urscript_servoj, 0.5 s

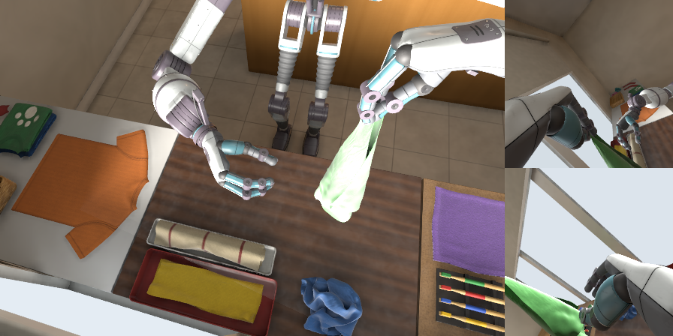R joints 72 31 -32 103 78 -41 65, 798 26 1159, -7 99 -13, 100 7 -1, 34, tips 22 31 153, 30 85 155, 6 85 155. L joints 138 51 -79 79 135 -66 -42, 783 193 1425, 22 -39 -89, -23 87 -44, 0, tips 15 -57 150, 30 -56 153, 7 -66 157. Torso joints 435. Base. Camera 1101 118 1812, -42 -17 -89, -26 96 -7
servoj([1.2505, 0.5334, -0.5643, 1.7971, 1.3537, -0.7072, 1.1381]) # right
rq_move(182) # right
set_thumb([0.022, 0.031, 0.153]) # right
set_index([0.030, 0.085, 0.155]) # right
set_middle([0.006, 0.085, 0.155]) # right
servoj([2.4063, 0.8828, -1.3762, 1.3759, 2.3550, -1.1530, -0.7363]) # left
rq_move(255) # left
set_thumb([0.015, -0.057, 0.150]) # left
set_index([0.030, -0.056, 0.153]) # left
set_middle([0.007, -0.066, 0.157]) # left
set_torso([0.435])
set_base([0.000, 0.000, 0.0000])

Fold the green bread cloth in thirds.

servoj([1.3041, 0.4650, -0.5610, 1.6294, 1.6154, -0.7869, 0.8549]) # right
set_thumb([0.021, 0.030, 0.154]) # right
servoj([2.3549, 0.7740, -1.2992, 1.1924, 2.5071, -1.4491, -0.9865]) # left
set_thumb([0.024, -0.080, 0.141]) # left
set_index([0.028, -0.041, 0.145]) # left
set_middle([0.007, -0.051, 0.149]) # left
set_base([0.000, 0.000, -0.0001])
